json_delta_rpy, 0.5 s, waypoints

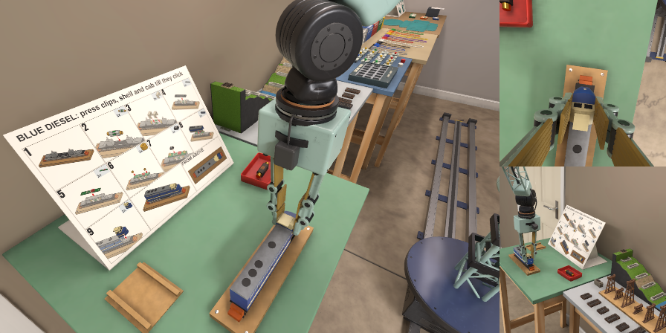R 668 -610 81, 0 0 -100, 0 100 0, 34. Camera 1024 -483 505, -66 -42 -62, -54 84 1

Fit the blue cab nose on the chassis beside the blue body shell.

{"arm": {"position": {"x": -0.1, "y": 0.0, "z": -16.0}, "rotation": {"roll": -0.1, "pitch": -0.2, "yaw": -0.3}, "grip": 0.16}}
